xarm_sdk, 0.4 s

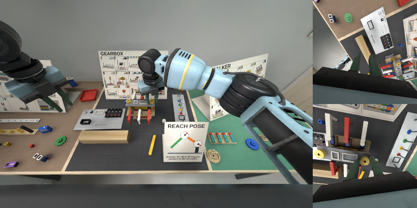R 559 22 914, 1 0 -100, 38 -93 0, 33. L 431 327 1026, 0 -1 -100, 80 -60 1, 24. Base. Head 0 49. Camera 192 0 1307, 66 0 -76, 0 -100 0
right.set_servo_cartesian([558.7, 21.8, 913.5, 180.0, -0.4, 22.2])
right.set_gripper_position(258)
left.set_servo_cartesian([431.1, 327.3, 1025.5, 179.6, 0.2, 52.9])
left.set_gripper_position(187)
base.move(0.0, 0.0, 0.0)
head.move(-0.1, 49.1)

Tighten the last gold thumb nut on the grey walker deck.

right.set_servo_cartesian([559.0, 21.9, 913.2, 180.0, -0.4, 22.2])
right.set_gripper_position(103)
left.set_servo_cartesian([431.1, 327.3, 1025.6, 179.6, 0.2, 52.9])
